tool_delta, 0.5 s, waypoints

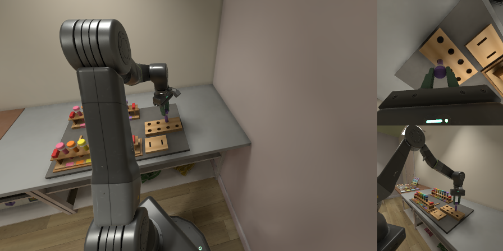R -126 542 636, 0 100 0, -43 0 -90, 28. Base. Camera 653, 0 71 70, 100 0 0

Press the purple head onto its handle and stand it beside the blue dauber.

R486542423500500500490 B500500500
